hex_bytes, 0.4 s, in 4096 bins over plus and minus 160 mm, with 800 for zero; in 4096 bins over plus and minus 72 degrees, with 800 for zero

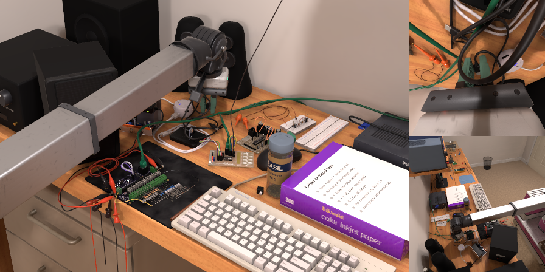R 15 866 1515, 1 99 10, -99 0 12, 15. Camera 1661, 0 53 84, 100 -1 0

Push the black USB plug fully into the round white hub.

7947C98017A68024BEFFC
